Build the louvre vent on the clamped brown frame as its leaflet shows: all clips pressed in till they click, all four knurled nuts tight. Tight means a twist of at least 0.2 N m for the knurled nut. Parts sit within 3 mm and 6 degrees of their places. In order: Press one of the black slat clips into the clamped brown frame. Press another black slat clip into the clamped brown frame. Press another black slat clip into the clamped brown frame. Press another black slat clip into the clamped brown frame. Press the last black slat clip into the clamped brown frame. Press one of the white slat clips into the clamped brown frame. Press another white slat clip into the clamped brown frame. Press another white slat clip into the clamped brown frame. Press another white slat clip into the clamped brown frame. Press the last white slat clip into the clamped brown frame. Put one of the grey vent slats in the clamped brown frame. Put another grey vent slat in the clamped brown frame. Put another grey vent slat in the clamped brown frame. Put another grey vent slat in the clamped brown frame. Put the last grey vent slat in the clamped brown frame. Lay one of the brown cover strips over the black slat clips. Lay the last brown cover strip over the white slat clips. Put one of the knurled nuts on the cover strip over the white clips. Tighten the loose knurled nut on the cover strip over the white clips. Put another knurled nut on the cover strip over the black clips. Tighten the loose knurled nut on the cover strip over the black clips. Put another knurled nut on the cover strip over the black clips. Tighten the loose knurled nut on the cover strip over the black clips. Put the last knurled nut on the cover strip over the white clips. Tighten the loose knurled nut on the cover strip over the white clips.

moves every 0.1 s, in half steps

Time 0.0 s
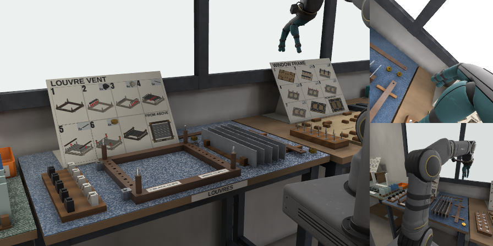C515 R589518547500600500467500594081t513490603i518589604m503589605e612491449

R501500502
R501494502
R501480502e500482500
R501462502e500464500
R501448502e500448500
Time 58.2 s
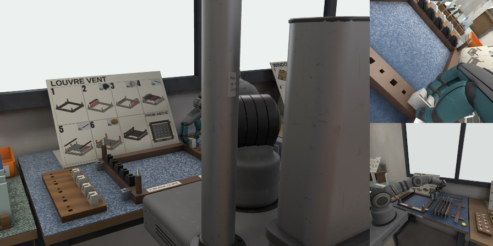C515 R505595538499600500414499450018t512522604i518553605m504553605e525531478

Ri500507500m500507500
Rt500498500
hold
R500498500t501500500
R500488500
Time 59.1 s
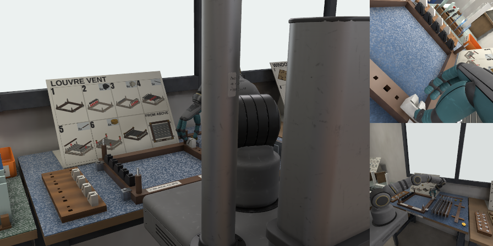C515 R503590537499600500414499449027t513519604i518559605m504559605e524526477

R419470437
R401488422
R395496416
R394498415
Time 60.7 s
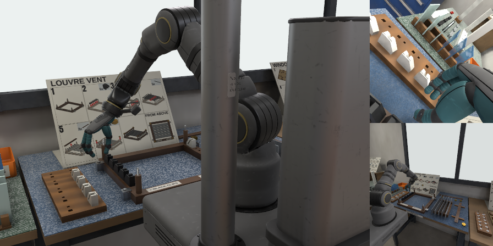C515 R435586485501600500414501448027t513519604i518559605m504559605e497500447

R411504430
R436512449
R463520470
R485518488
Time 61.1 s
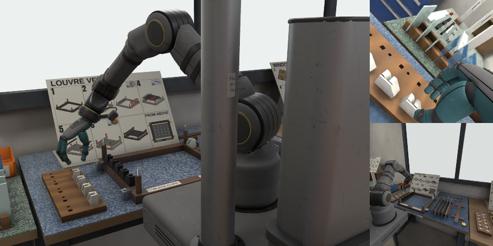C515 R423588475501600500414501448027t513519604i518559605m504559605e493502444

hold
hold
hold
hold
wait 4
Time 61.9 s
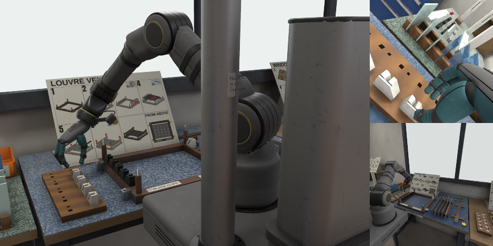C515 R423589475500600500414500448027t513519604i518559605m504559605e492503445

R502508503
R502518503
R502530503
R501534502e487516506
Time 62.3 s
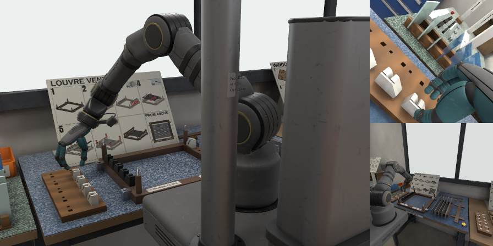C515 R423592475500600500414500448027t513519604i518559605m504559605e492504446

R501532502e487516506
R501528502e491514504
Re495508503
R503508501
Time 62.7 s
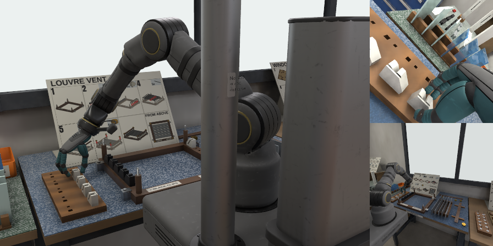C515 R423597475500600500414500448027t513519604i518559605m504559605e490506446

hold
Rt500503500i500498500m500497500
Rt500505500i500495500m500495500
Rt500505500m500495500
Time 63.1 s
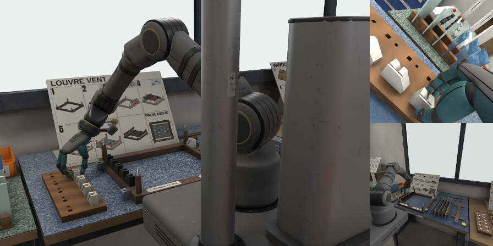C515 R423597475500600500414500448023t513522604i518557605m504557605e490506446

Rt500504500i500495500m500495500
Rt500504500i500495500m500495500
Rt500504500
Rt500507498i500495499m500497499
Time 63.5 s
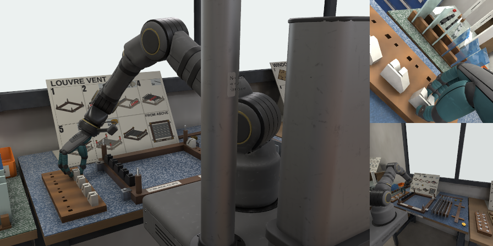C515 R423597475500600500414500448014t513525605i518552606m504552606e490506446

Rt501518494i500490496m500495497
Rt502522491i499487494m500493496
R501492502t502518493i499489495m500494497
R501482502i499488496m500493498
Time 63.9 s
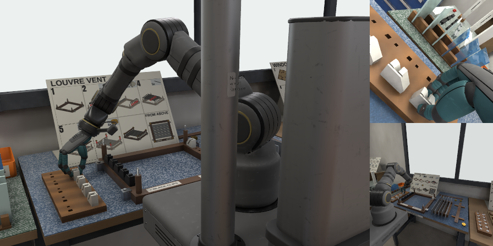C515 R423597475500600500414500448011t513528604i517551605m503551605e490506446

R501464502
R504450502
R521436513t501516494
R544432526t501515495i500490496m501494497
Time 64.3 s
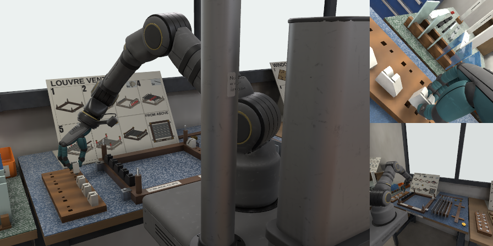C515 R423590475500600500414500448011t513528604i517551605m503551605e492503445

R575448546t500513496i500491497m501495498
R596470560t500512496
R612490569i500492497m500496498
R617498573t501512496e536490521
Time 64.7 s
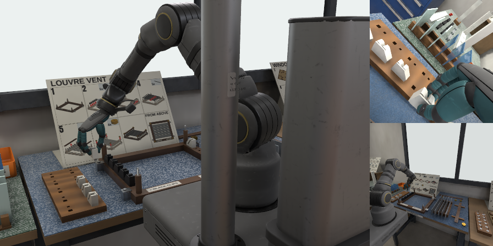C515 R437584484500600500414500449011t513527604i518551605m504551605e499498446

R619500572t501511497i500493498e533496524
R619500572t501512496m500495498e531500528
R620498573t501513496i499492497e533504531
R620498573e532508534
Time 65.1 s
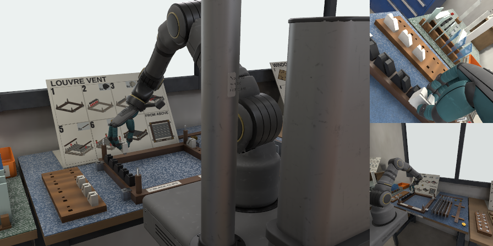C515 R456584496500600500414500448011t513527604i518551605m503551605e505497450

R620500573e533512538
R620500573e532518541
R619500572e532522544
R619500572t501514495i500491497
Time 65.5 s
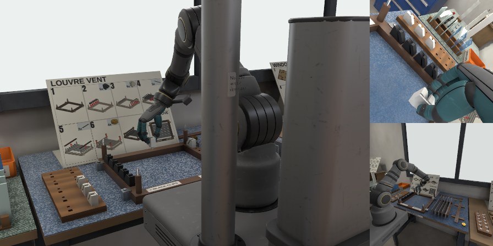C515 R476584508500600500414500448011t513527604i517551605m503551605e510500457

R619500572
R620500573500500500500
R620500573
R616502571
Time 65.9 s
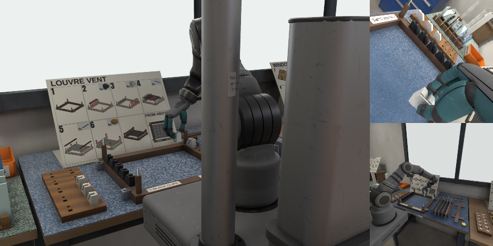C515 R495584520500600500414500448011t513527604i518551605m503551605e517505465

R599514561m501494498
R579528548
R549536530
R525536515
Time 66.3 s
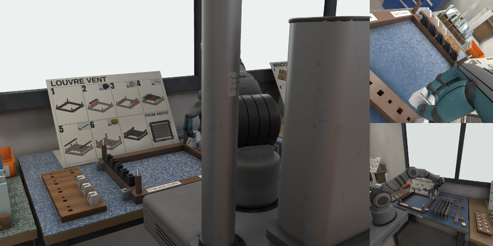C515 R509587529500600500414500448011t513527604i518551605m504551605e524514472

R508526504
hold
hold
hold
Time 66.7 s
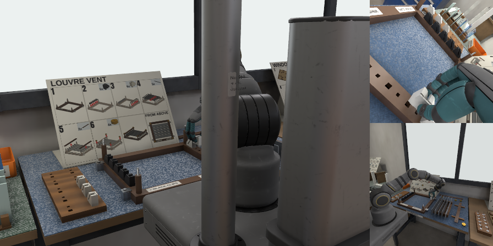C515 R510590529500600500414500448011t513527604i518551605m504551605e524516473

hold
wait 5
R500504500
R502510499499500503500
R502518499
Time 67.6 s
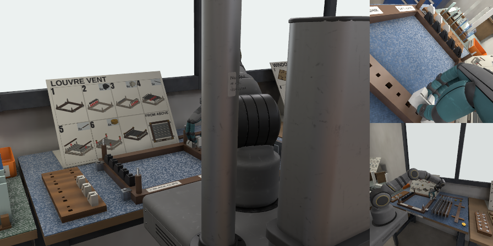C515 R510591529499600500414499448011t513527604i518551605m504551605e524516473

R502522499
R500522500
R500522500e493512504
R500520500
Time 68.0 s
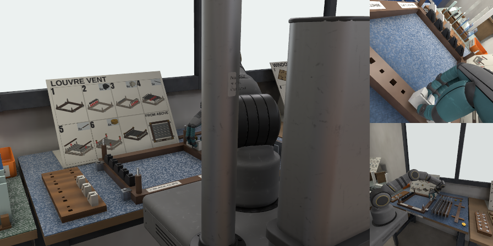C515 R510595529499600500414499448011t513527604i518551605m504551605e524518474

R500518500
R500504500
R500496500
Rt502515495i499491497
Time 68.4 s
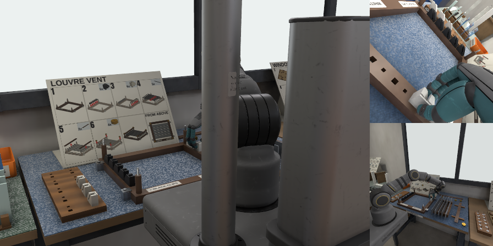C515 R511596529499600500414499448011t513527604i518550605m504551605e524519474

R500496500
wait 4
R500500500t501511497i500493498m500496498
Rt500504499i500498499m500499499
Rt500499500i500501500m500501500
Rt500499500i500501500m500501500
Rt500498500i500502500m500502500
Rt500498500i500502500m500503500
Rt500494500i500506500m500507500
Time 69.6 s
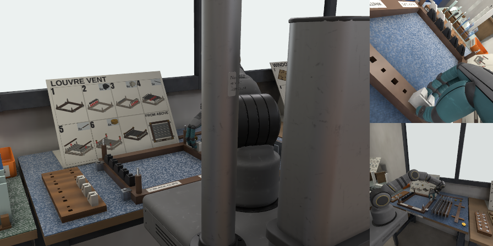C515 R511596529499600500414499448017t513524604i518553605m504553605e524518474

Rt500495500
Rt500497500i500504500
Ri500502500
R500496500
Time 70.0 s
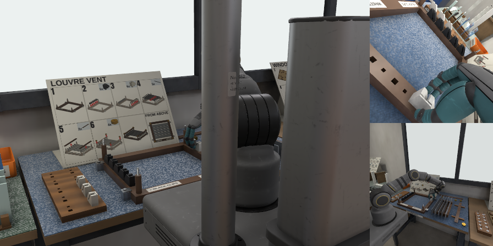C515 R511596529499600500414499448026t513520604i518558605m504559605e524518474

R500486500m499500500
R497474499
R489454491
R473440477501500497500
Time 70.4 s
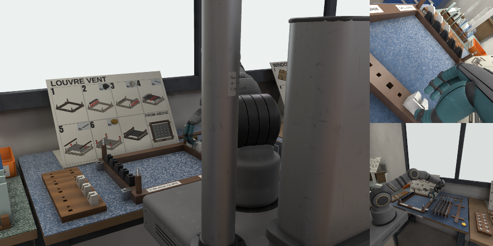C515 R510591528499600500414499448027t513520604i518559605m503559605e524516473

R445448455
R420470436
R403488421
R397496415e456446443
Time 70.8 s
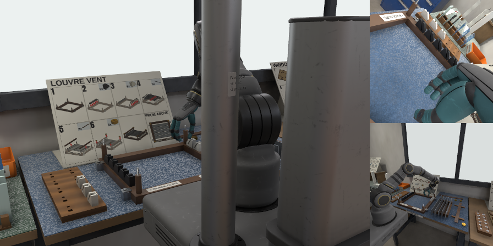C515 R497586518500600501414500448027t513520604i518559605m503559605e519506465

R395498412e458452442
R395500412
R395500412
R396500414
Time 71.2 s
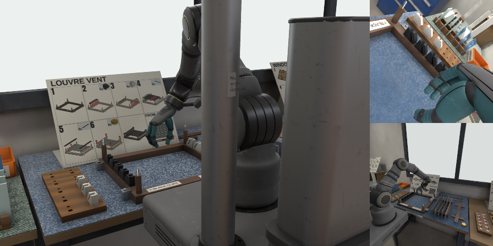C515 R480586504500600501414501448027t513520604i518559605m503559605e512498456

R396500414
R394500415
R395498412
R395498412
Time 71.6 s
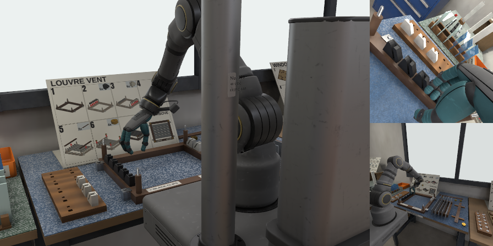C515 R462586489500600500414501448027t513520604i518559605m503559605e509494448

R395500412
R394500415e469494465
R396500414e468498466
R397500415e466502468
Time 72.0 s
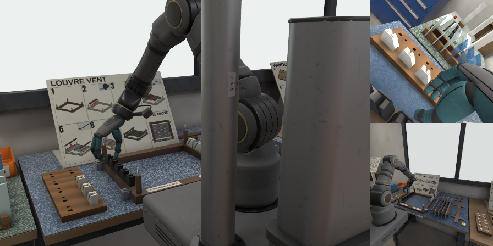C515 R445586475500600500414501448027t513520604i518559605m503559605e504492442

R402502419
R412504427
R435512447
R463518470
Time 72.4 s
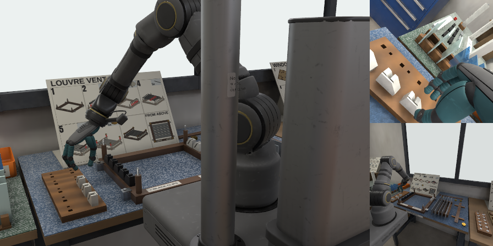C515 R431587464500600500414501448027t513520604i518559605m503559605e499494438

R484516487
hold
hold
hold
hold
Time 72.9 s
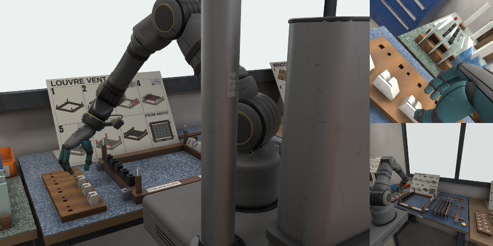C515 R430589463500600500414500448027t513520604i518559605m503559605e498495439

hold
hold
R502498503
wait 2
R502508503
R501520502
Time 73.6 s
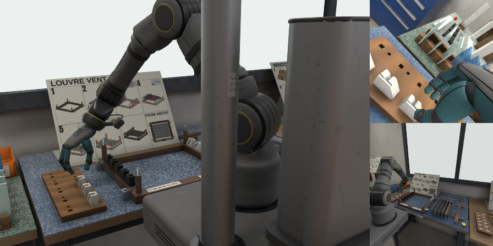C515 R430589463500600500414500448027t513520604i518559605m503559605e498495439

R501530502
R501536502
R503534501
R501528502
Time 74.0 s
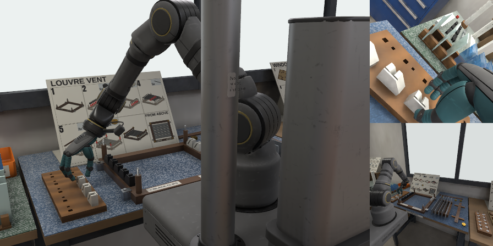C515 R430594463500600500414500448027t513520604i518559605m503559605e496497441

R503518501
hold
hold
Rt500502500i500498500m500497500
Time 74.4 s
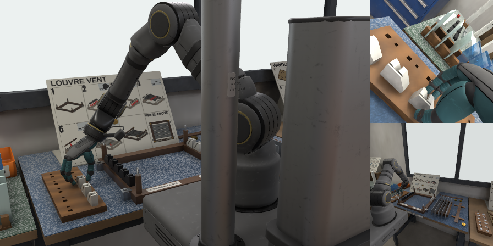C515 R430597463500600500414500448027t513520604i518559605m503559605e496498442

Rt500505500i500496500m500495500
Ri500496500m500495500
Rt500504500i500495500m500495500
Rt500504500i500495500m500495500
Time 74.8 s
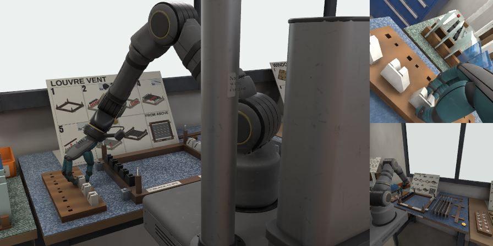C515 R430597463500600500414500448017t513524604i518554605m503554605e496498442

Ri500496500
Rt499500500i500499500m500499500
Rt501511497i499494498m501496498
R501498502t502520492i499488495m501493496
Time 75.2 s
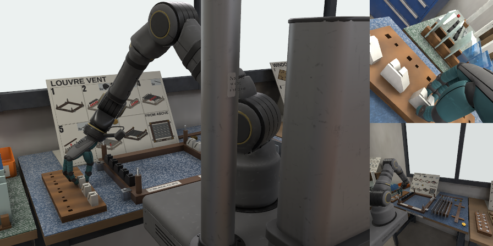C515 R430597463500600500414500448013t513526604i518551605m503551606e495498442

R501492502t502522491i499487494
R501482502t502520492i500487495m500492497
R501464502
R504448502
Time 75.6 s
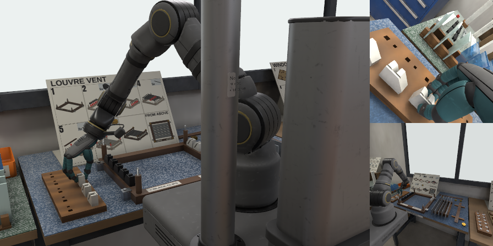C515 R430595463500600500414500448010t513528604i518551605m504551605e496497441

R519436514t501518493
R542434527t501516494i498488496m500493497
R571450548t501515495i498490496
R596470563t501514495m500494497
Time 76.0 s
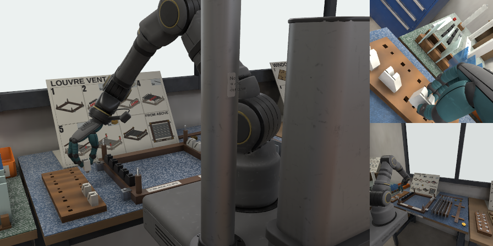C515 R435585467500600501414500448011t513528604i517551605m503551605e502492439

R610488573t501513496i500491497e533488514
R616496576t501513496m501495498
R618500577
R618500577
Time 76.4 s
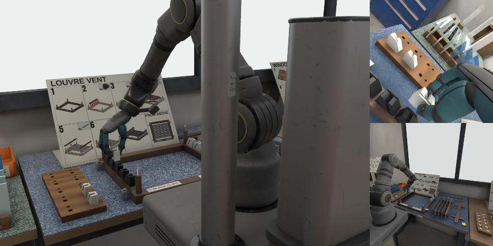C515 R451583477500600500414500448011t513527604i518551605m504550605e508490441

R618500577
R616500576
R616500576
R616500576
